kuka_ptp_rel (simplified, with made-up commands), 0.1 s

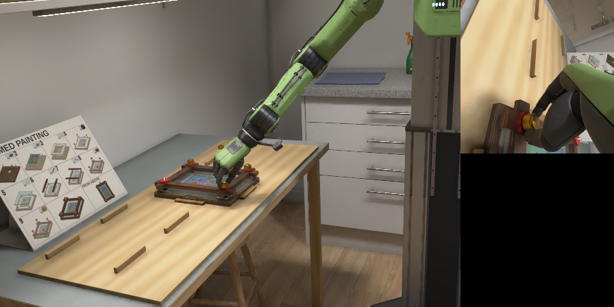R joints -14 44 77 -43 34, 355 -582 80, -18 -42 -89, 92 -40 1, 8, tips 14 30 124, 16 63 125, 6 43 68, -10 40 61. Torso joints 887. Base. Camera 1692 152 648, -84 -45 -30, -45 89 -7

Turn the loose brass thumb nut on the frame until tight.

PTP_REL {A1 3.39, A2 -1.11, A3 -2.01, A4 -6.39, A5 7.82}
GRIP(0.0)
